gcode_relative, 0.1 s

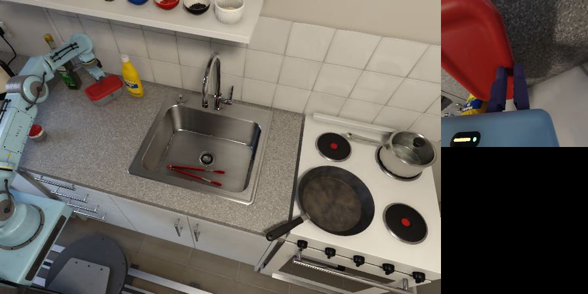R 765 34 990, -3 -3 -100, 53 85 -5, 11. Base. Camera -79 -763 1918, 54 12 -83, 23 -97 1

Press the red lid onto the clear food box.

G91 G1 X0.0 Y0.0 Z0.0 A0.0 B0.0 C0.0 S0.0
